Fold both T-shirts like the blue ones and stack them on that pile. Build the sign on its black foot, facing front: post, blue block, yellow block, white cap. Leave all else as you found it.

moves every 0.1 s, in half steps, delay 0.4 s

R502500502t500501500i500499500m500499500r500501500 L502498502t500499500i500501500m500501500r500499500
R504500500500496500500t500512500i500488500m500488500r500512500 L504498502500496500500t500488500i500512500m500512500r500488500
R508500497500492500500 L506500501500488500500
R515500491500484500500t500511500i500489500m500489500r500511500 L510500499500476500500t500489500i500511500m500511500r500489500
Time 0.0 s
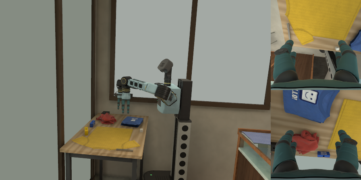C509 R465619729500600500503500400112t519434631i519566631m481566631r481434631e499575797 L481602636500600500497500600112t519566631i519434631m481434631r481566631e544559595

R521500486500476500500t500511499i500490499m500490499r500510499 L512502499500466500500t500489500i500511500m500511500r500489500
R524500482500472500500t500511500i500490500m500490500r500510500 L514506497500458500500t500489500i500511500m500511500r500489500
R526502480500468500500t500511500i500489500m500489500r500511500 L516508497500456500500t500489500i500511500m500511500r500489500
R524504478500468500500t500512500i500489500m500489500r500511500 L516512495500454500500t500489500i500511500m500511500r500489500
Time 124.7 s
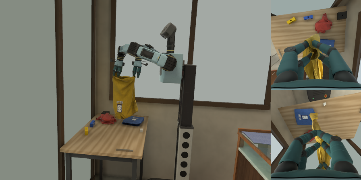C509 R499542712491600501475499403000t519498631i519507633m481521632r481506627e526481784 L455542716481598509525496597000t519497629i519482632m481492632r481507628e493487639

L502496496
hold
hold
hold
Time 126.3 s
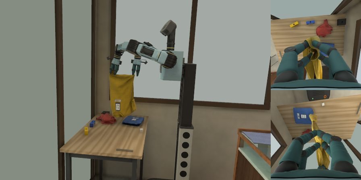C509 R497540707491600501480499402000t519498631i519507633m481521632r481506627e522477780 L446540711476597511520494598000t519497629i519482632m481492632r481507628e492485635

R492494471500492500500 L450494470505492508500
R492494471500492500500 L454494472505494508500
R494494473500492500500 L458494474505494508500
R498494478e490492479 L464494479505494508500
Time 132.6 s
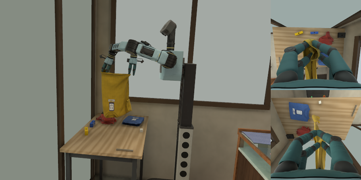C509 R489538698492600500489500401000t519498631i519507633m481520632r481506627e515476771 L431538702465593513512490599000t519497629i519482632m481492632r481507628e490485629

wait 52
R506502499 L502500498
R506512499e500510498 L502510498e500514502
R506528499e500526498 L502528498e500530502
R506546499e498544498 L502548498e500548502
R504560498e498556498 L502560500e500558502
R504564498e498560500 L502564500e500562502
R504558498e498558500 L502558500e500560504
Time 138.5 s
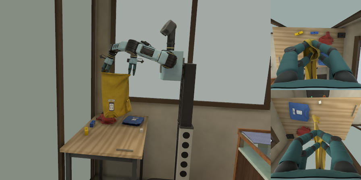C509 R489539698492600500489500401000t519498631i519507633m481520632r481506627e515477771 L431539702465593513512490599000t519497629i519482632m481492632r481507628e490487629

R506540499e502550500 L502542498e502552504
R506522499
hold
hold
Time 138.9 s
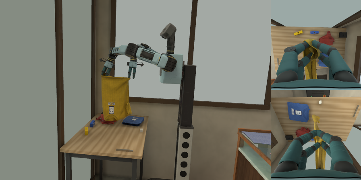C509 R489548698492600500489500401000t519498631i519507633m481520632r481506627e515486771 L430548702465593513512490599000t519497629i519482632m481492632r481507628e490495629

hold
L502500500
hold
hold
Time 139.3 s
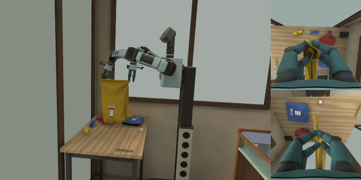C509 R489552698492600500489500401000t519498631i519507633m481520632r481506627e516490771 L430552702465593513512490599000t519497629i519482632m481492632r481507628e491499629

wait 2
R510500505 L509500507502500500500
R517504511 L517504517502500498500
R524508520 L530508529503500494500
R532516525500500498500 L537516537503500490500
R532528521500500496500 L537528535503500486500
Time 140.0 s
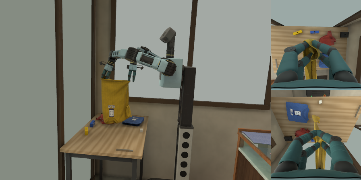C509 R489552698492600500489500401000t519498631i519507633m481520632r481506627e516490771 L431552702465593513512490599000t519497629i519482632m481492632r481507628e491499629

R529540513501500494500 L534540525505502484500
R518548496 L522548504503500486500
R508552477 L510552481
R503552462 L501554464502500496500
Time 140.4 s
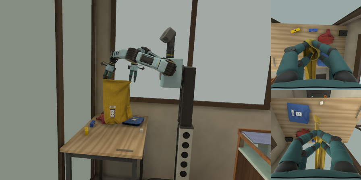C509 R492554701492600500489500401000t519498631i519507633m481520632r481506627e518491774 L435554707469594515511488599000t519497629i519482632m481492632r481507628e491500632

R500552454 L498552454
R500550450e464512451 L498550450504500498500
R498548448500500500500 L498546448
R498544448 L499544446
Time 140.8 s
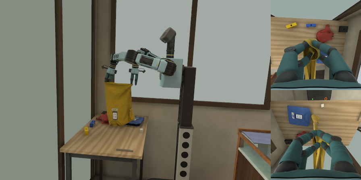C509 R494561700494600501489500401000t519498631i519507633m481520632r481506627e515494772 L437561706475595516511486598000t519497629i519482632m481492632r481507628e490504631

R499544446 L497544446
R499542444 L497544446502500500500
R497542444 L495542443
R497542444 L497540444502502500500
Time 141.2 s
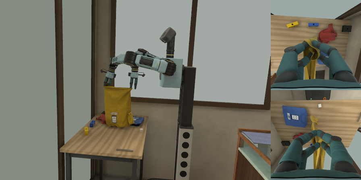C509 R493569692495600501489501401000t519498631i519507633m481520632r481506627e509495765 L436569699475595518511485598000t519497629i519482632m481492632r481507628e488506623

R497542444 L497540444502502500500
R499542446e479520442 L497542446
R499542446 L497544446502500500500
R499544446 L496544448
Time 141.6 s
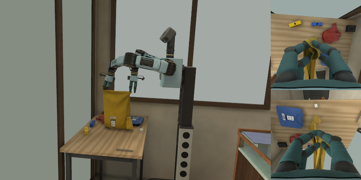C509 R492575684495600501489501401000t519498631i519507633m481520632r481506627e505498756 L435575690475595518511484598000t519497629i519482632m481492632r481507628e488508615

R498544448 L496544448502498502500
R498546448 L498546448502500504500
R498546448 L496546449501500506500
R498546450 L496544449501500506500
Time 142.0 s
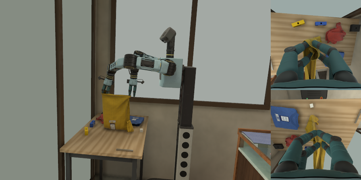C509 R491582676495600501489501401000t519498631i519507633m481520632r481506627e502502747 L434582682475595519511483598000t519497629i519482632m481492632r481507628e488511608

R498546450 L496546449
R498546450 L498546450499498506500
R498546450 L498546452
R498546450 L496546449499498506500
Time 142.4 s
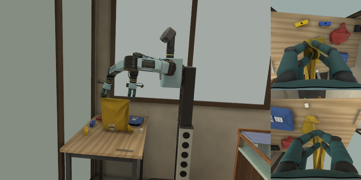C509 R490589668495600501489501401000t519498631i519507633m481520632r481506627e500507738 L434589674473594520511482598000t519497629i519482632m481492632r481507628e489514602

R498544452e503532442 L498546452501500506500
R498542454 L496544453501500506500e508514477
R500540458 L498540458e506514482
R501534466 L499532468500500504500
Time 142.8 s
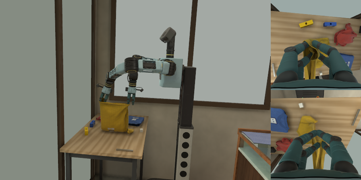C509 R490596660495600501489501401000t519498631i519507633m481520632r481506627e499512730 L433596666471594520511483598000t519497629i519482632m481492632r481507628e491517597

R502526474 L500524474
R501516484 L501514486
L501508494500500502500
hold
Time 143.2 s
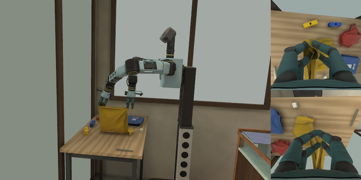C509 R489602653495600501489501401000t519498631i519507633m481520632r481506627e500517722 L432603659468593520511482598000t519497629i519482632m481492632r481507628e492519593

hold
hold
hold
L504498502
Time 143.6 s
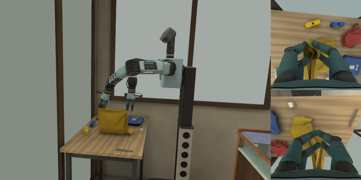C509 R489605651495600501489501401000t519498631i519507633m481520632r481506627e501519720 L432605657468592520511483598000t519497629i519482632m481492632r481507628e492519592

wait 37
L502498504
R505500506 L501498506 B500501500
R505500508 L503498510 B500502501
R505500512 L503498514 B500503502
R505498514 L504498518 B500505502
R506498521500502500500 L504498524 B500506502
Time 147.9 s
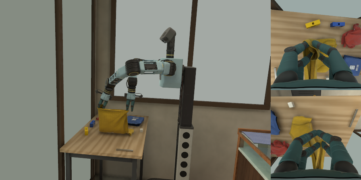C509 R489605650494600501489500401000t519498631i519507633m481520632r481506627e501519720 L432605657468592520511483598000t519497629i519482632m481492632r481507628e492519592

R506498525 L504498528500502500500 B501507503
R506500529 L505498535 B501508504
R507500535500502500500 L505498541 B501510504
R507500537 L504498545500502502500 B500511504
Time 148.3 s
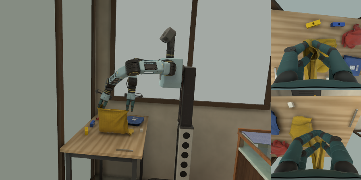C509 R489605650494600501490500401000t519498631i519507633m481520632r481506627e500518719 L432605656467592520511483598000t519497629i519482632m481492632r481507628e492520591

R509498541500502500500 L506498547502504502500 B500512505
R508498543500502500500 L508498551 B500513506
R508498547500504500500 L508496553 B501513506
R506498551e497486540 L505498557500504500500 B501514506
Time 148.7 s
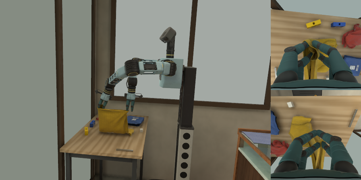C509 R488605650494600501489500401000t519498631i519507633m481520632r481506627e498517718 L432605656468593520510483598000t519497629i519482632m481492632r481507628e491520589

R505500555500504498500e498482544 L505498561 B501515507
R507500557e498484544 L506500565500504500500 B501516507
R509498557500504498500 L508498565 B501516507
R511498559502504500500 L508496565500504502500 B500517507
